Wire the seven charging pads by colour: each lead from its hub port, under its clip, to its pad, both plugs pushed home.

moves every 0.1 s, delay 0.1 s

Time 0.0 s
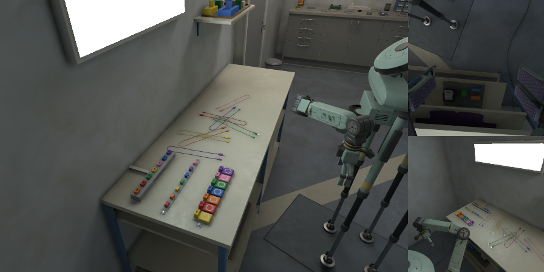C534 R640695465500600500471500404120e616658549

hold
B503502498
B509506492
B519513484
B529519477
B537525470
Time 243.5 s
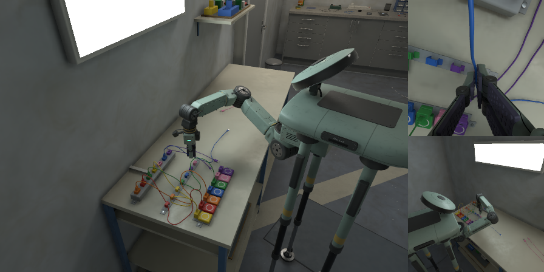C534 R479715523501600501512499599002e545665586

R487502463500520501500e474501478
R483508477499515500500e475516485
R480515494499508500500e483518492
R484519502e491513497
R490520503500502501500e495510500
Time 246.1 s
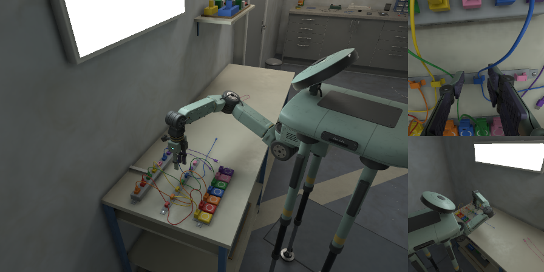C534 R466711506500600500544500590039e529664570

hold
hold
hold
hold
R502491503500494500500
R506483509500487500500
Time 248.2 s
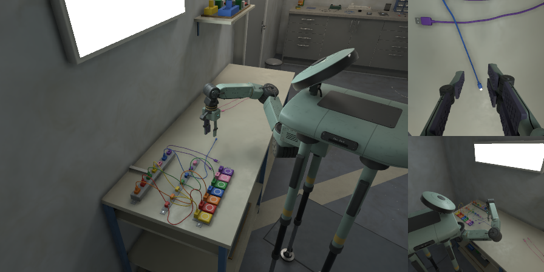C534 R507710570500600500419500559039e586670604

R514526524500479499500e524511504
R511525517500484500500e516517504
R507520511501488500500
R503511505
R501503501500498500500
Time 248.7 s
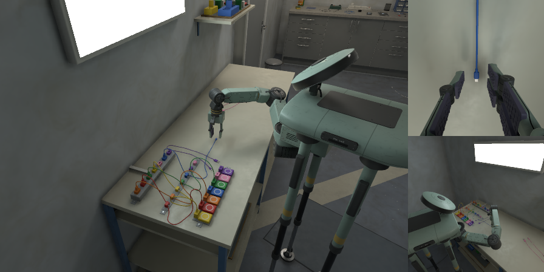C534 R513722580500600500405500532039e598677606

hold
R500500500
R500501500500501500482
R499507500500502500500
R499514500500503500500
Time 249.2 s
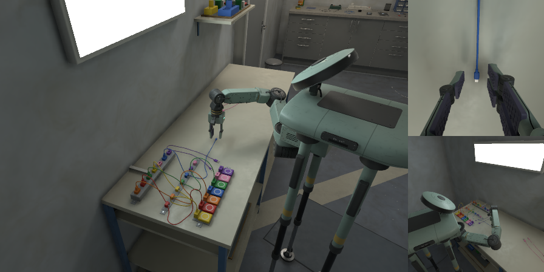C534 R513723580500600500405500532038e599678606

R499516500
R499512500
R500507500
hold
R500501500500500500490
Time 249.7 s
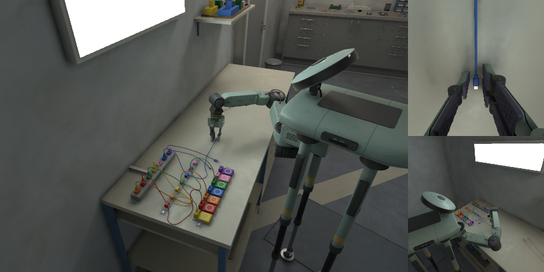C534 R513728580500600500406500534021e599680606

R500501500500500500489
hold
hold
hold
R500500500500500500497
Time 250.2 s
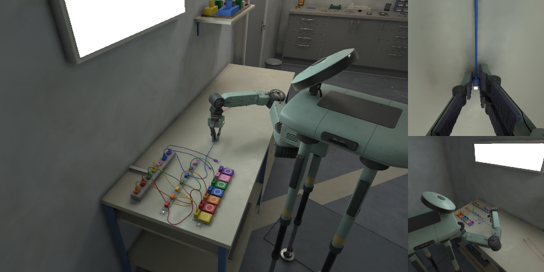C534 R513729580500600500406500534011e599680606

hold
hold
R500489500
R500477499
R499469496500500501500
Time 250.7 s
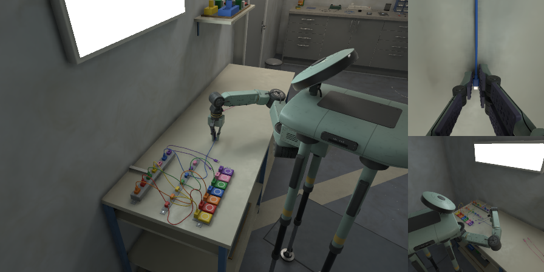C534 R513725580500600500406500534010e599680606

R499466490499501502500
R500462480497501504500
R499458469496502505500
R499457462495502507500
R499457458495502507500
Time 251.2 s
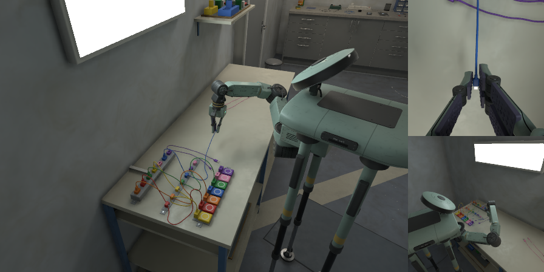C534 R513705570493600496407495537010e598671604

R498457456494502507500
R496460454494502507500
R493464451494502506500
R490469448494502505500
R487475446493502503500e463489492
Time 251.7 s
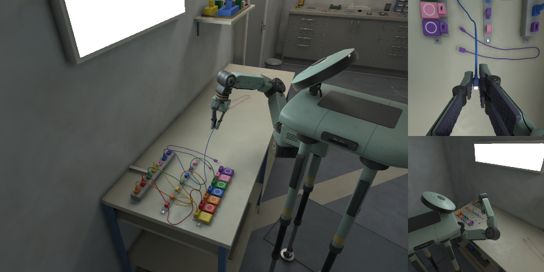C534 R511684545480597487410487541010e593660600

R484481445493502502500e450499493
R481486444494502501500e446499489
R480490442494502500500e442500483
R480493443494502499500e444501480
R478494442494502499500e444502475
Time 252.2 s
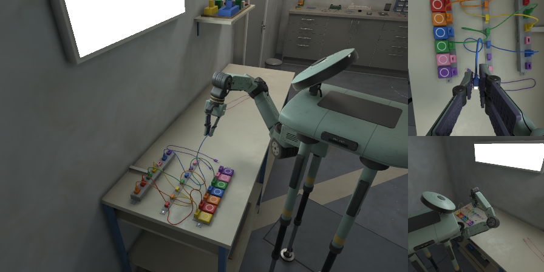C534 R502675514478595478412490546010e568656594

R478495442494502499500e444504470
R479498444495504498500e450504468
R482507451496512495500e456504467
R486518459498520491500e461508469
R492527474500525489500e472508476
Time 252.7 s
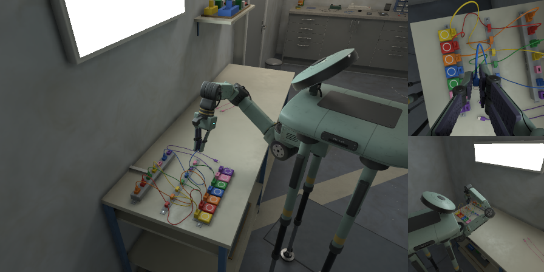C534 R491675485481594473418500557010e539657577

R497531487503527488500e486501485
R502531498504527489500e497494492
R504531502505528490500e495501495
R504533505506528491500e491508495
R504532505506527492500e494504495
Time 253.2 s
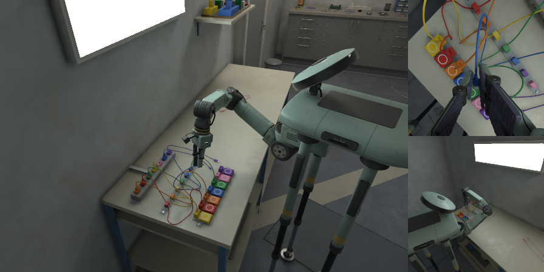C534 R491692481491599487457508590010e531658568

R505532505507527495500e498498496
R505531505507527499500e495505497
R505531504506527504500e496506499
R504530504505525507500e497506500
R504528503504523511500e497507501
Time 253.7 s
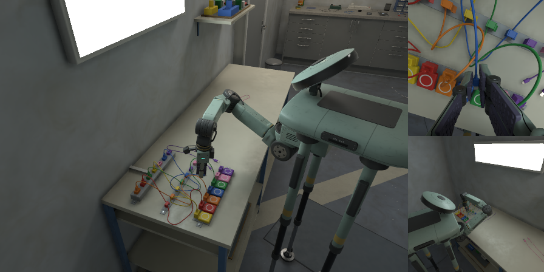C534 R493709483490600502506498600010e528661567

R503525503503521513500e498504501
R503522503502518513500e497505500
R503516502501513511500e495510500
R501509500500507506500e496508500
R500503500e498504500
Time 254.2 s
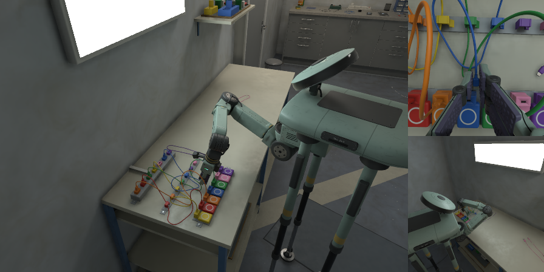C534 R495720484472595512537499593010e526664567

hold
R500500500500500500500
R500500500
hold
hold
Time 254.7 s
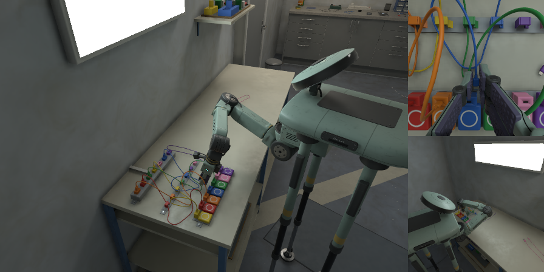C534 R495721484472595512538500592010e526665567

hold
hold
hold
hold
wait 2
R503505498
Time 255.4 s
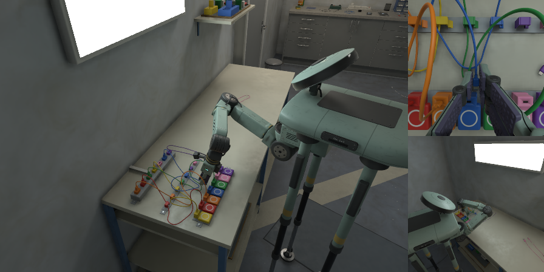C534 R495721484472595512538500592010e526665567

R507509496500500501500
R507507496
R506502497500500500500
R504498498499500498500
R503495499499500497500
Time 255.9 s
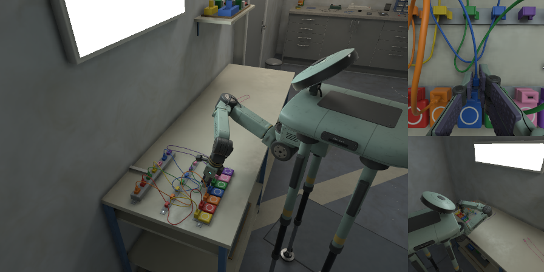C534 R498723483471595512538500592010e525665566

R503492499498500495500
R504491498497500492500
R504494498496500490500
R504496498496499490507
R505499498496499491500
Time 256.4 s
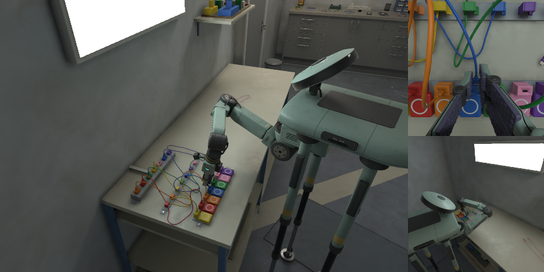C534 R498720483483598508538500592011e525667567

R505502498496500492500
R504503499497500492500
R503502499497500493500
R502501499498500494500
R502500499498500495500
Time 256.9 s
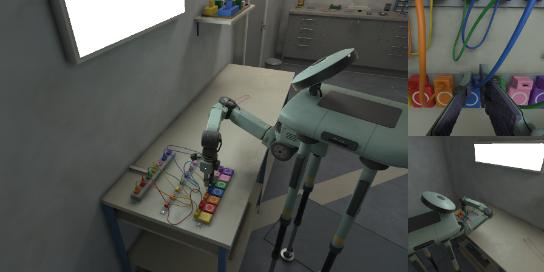C534 R500720482496600502538500593011e524671568

R503500499
R503500499
hold
hold
R499498500500500499490
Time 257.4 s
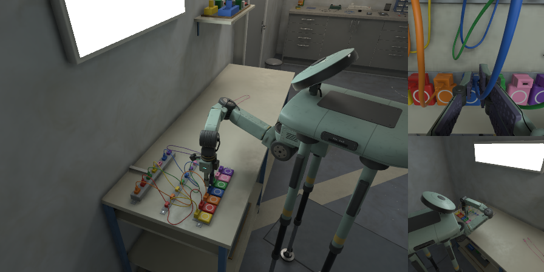C534 R500720482499600501538500593010e524672568

R497495501499500499500
R497491500496500499500
R499489498493500498500
R503491495489500497500
R506495494486500497500
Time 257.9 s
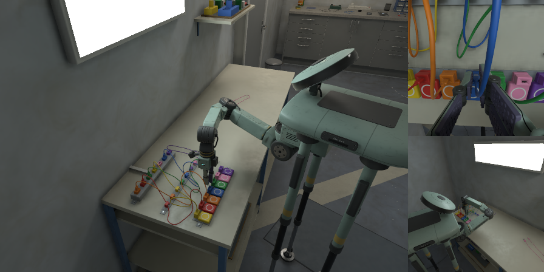C534 R500717481501600493538506592010e525673570

R506501495487500498500
R505505496490500498500
R503506497494500499500
R501505499e500510502
R500503500
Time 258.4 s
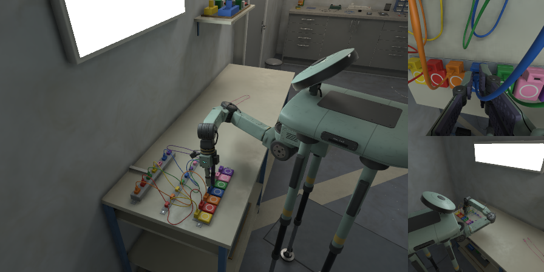C534 R502718479504597476538521590010e528683576

hold
hold
R499502501
R498502501
R497502502
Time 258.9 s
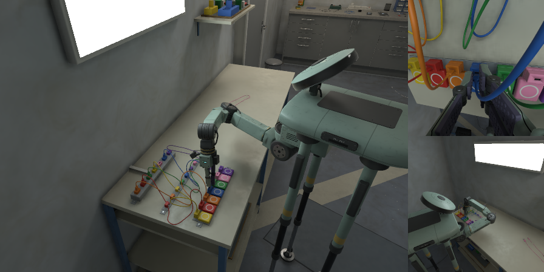C534 R502718479505597475538521590010e527684577

R496502503
R498502503503500503500
R502502502506500505500
R502501501511501505500
R502501500515501503500
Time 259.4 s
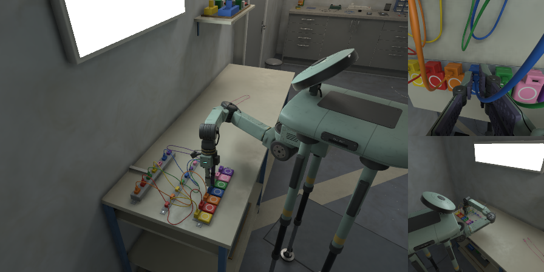C534 R502718480500598480538519591010e528682576

R502502498516500501500
R501503497513500499500
R500504498508500499500
R500505499503500499500
R500505500
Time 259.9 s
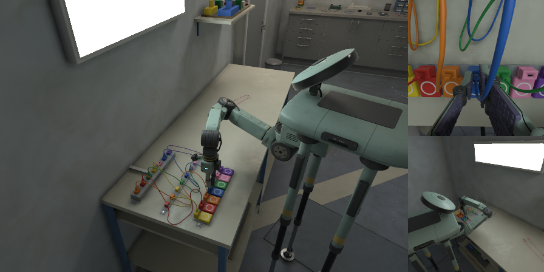C534 R502718478499600500538501593010e523671566

hold
hold
R501507500
R501509500
R501511500
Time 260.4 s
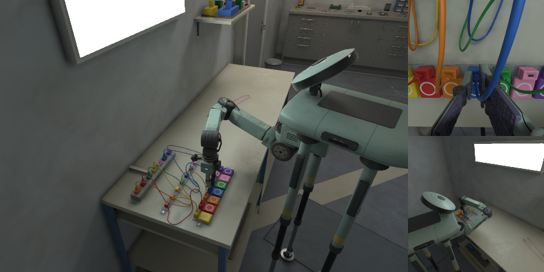C534 R502719478499600500538501592010e523671565

R501511500
hold
hold
R501505500
R501500500
R501499500
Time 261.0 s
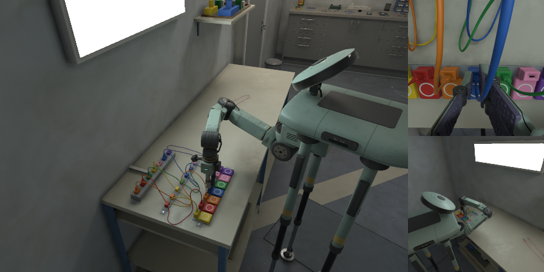C534 R502719478499600500538501592010e523671565

hold
hold
R501500500501500500513
hold
hold
hold
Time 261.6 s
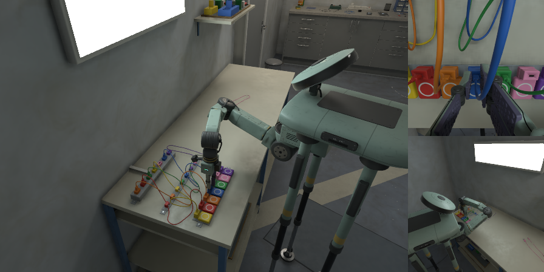C534 R503719478499600501538500593017e523671565

hold
hold
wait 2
R500489500
R500475500
R500462500e502486496
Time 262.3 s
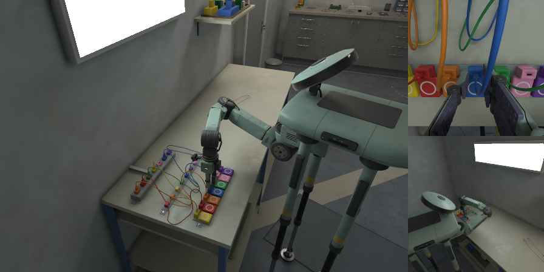C534 R502716478499600501538500592023e523670565

R500454500499500499500
R500450500499499499500
R500452503500496500500
R502464513500486500500
R503476525500476500500
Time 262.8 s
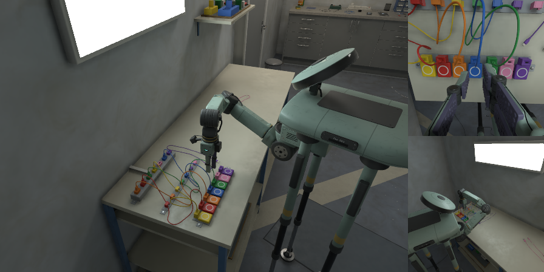C534 R503692479500600500533501594023e525660562

R503490532500470500500e512506521
R504498534501467500500e519502526
R505502534501467500500e521502526
R505503534501467500500e525499527
R504503533500467499500e528496525
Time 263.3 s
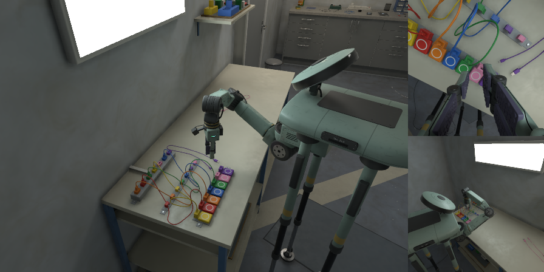C534 R505688496500600500477500597023e533662573

R504502533500467499500e528498524
R504502534500466500500e526503523
R504502534500467500500e527502521
R505503533501466500500e530499520
R505504531501467500500e528500517
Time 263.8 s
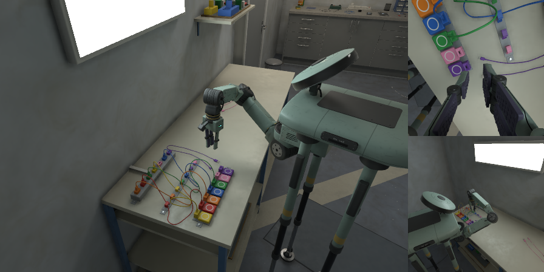C534 R507689515500600499426501567023e548662586

R504507528500466500500e524505516
R503512524500466500520e521506514
R501518516500467500500e517505511
R501524511501467500500e513506509
R501529507501467500500e511506507
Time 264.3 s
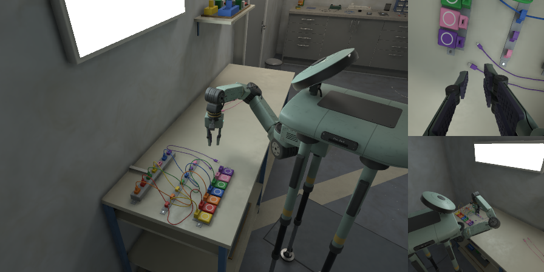C534 R509696527500600499401500511029e560664594

R501531505500467500500e507513508
R501532506500467500500e509511508
R501531509500468500500e508516509
R501531511500467500500e510515509
R501530512500468500500e511513508
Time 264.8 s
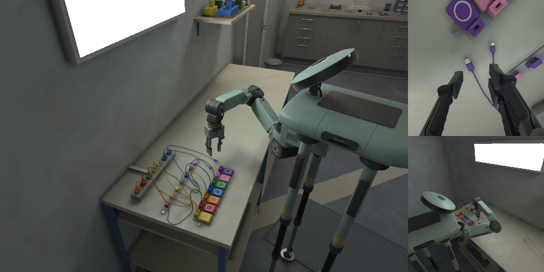C534 R509713531500600500412500452043e565670599

R501525511500473501500
R502519508500479501500
R501510504500489500500
hold
hold
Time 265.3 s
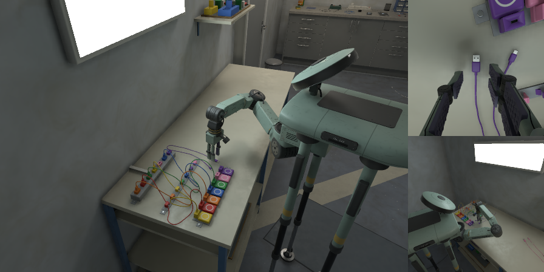C534 R510723535500600500436500423043e568678602

R500500500500500500500
hold
R500501500500500500482
R499506501500501500500
R499511501500502500500
R500513500
R500511500
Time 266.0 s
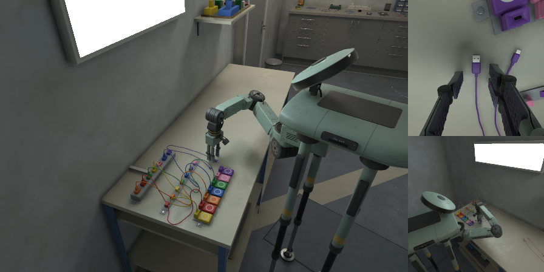C534 R509726535500600500435500424043e568679602

R500507500
hold
R500501500500500500479
hold
hold
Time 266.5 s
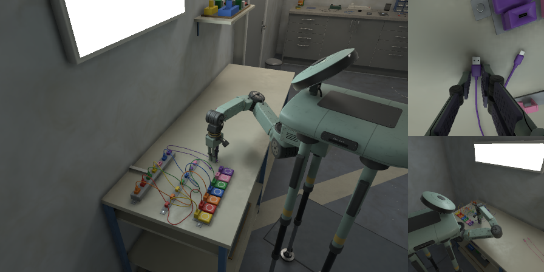C534 R509728535500600500434500424015e568681603

R500500500500500500497
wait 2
R501489501
R502476504
R503467506e513469496
R503462508501501501500e518463495
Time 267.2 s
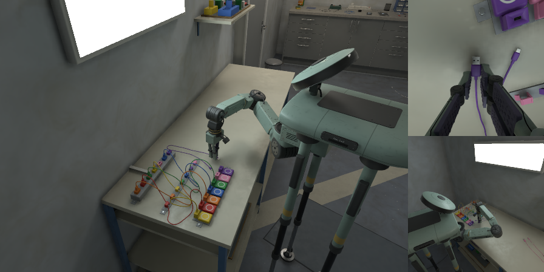C534 R510722536500600500434500424015e569679602

R504461511501503502500e518472496
R506462516501506502500
R508459524503510504500
R510456532504513507500
R512456539504516510500
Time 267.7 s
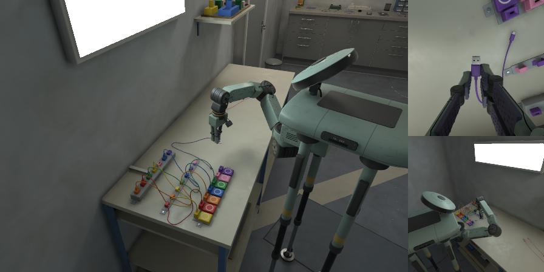C534 R513700546494600504426498432015e580664601

R513457543504518511500
R513457545504520512500
R513457545504520512500
R513457545503519513500
R514456545502519513500
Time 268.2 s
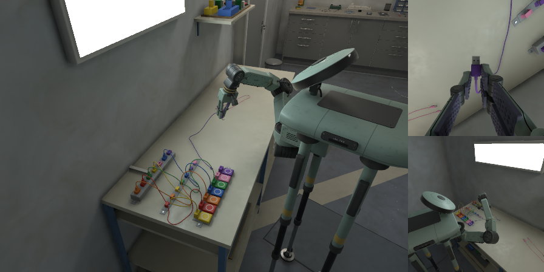C534 R520676569476596515410483461015e603660600

R513458544501519513500
R513456545501519514500
R513456545500518515500
R513457543499518516500
R513456540498518517500
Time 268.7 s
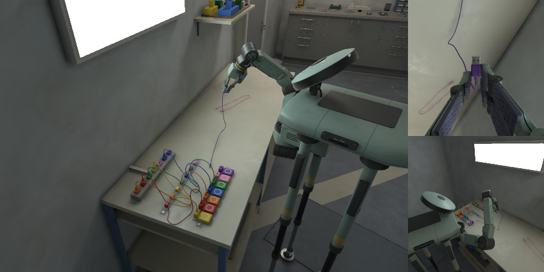C534 R528653593458587526409459493015e618658596

R512457535497518518500
R512458529494519520500
R511458524492519521500
R511461518491517520500
R510462513490516520500
